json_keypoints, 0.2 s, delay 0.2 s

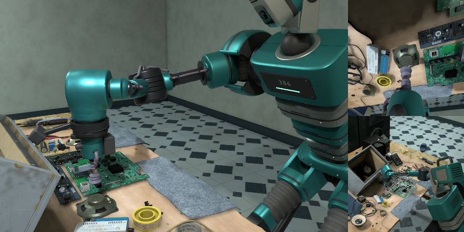R 590 -73 761, 0 0 -100, 0 -100 0, 40. Camera 730 459 1040, -50 -82 -27, -85 52 -1
{"arm": {"points": [589.7, -72.6, 880.6, 589.7, -42.6, 760.5, 589.5, -102.6, 760.6]}}

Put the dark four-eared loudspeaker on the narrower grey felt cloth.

{"arm": {"points": [590.0, -73.9, 843.8, 590.1, -63.8, 723.8, 590.1, -83.8, 723.8]}}
